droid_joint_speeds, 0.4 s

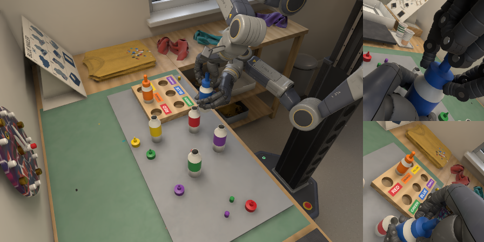R joints 13 109 -102 91 93 -112 153, 452 -116 259, 1 1 -100, 16 -99 0, 22, tips 6 28 123, 25 62 125, 7 68 125, -10 43 56, -22 42 51. L joints -53 35 -23 69 -62 -106 155, 468 -119 184, 90 -17 -41, -21 -98 -5, 17, tips 16 -28 124, 24 -59 124, 6 -61 124, -10 -44 56, -22 -42 51. Torso joints 630. Base. Camera 805 423 731, -31 -63 -71, -89 45 -1

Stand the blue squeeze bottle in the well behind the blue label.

[0.00, 0.00, 0.00, 0.00, 0.00, 0.00, 0.00, 0.92, 0.012, 0.002, -0.002, 0.000, 0.000, 0.000, 0.000, 0.001, -0.002, 0.000, 0.000, 0.000, 0.000, 0.000, 0.000, 0.00, 0.00, 0.00, -0.01, 0.00, 0.00, 0.01, 0.98, 0.000, 0.000, 0.000, -0.003, -0.002, -0.001, 0.002, -0.005, 0.003, 0.000, 0.000, 0.000, 0.000, 0.000, 0.000, 0.000, 0.000, 0.000, 0.000]
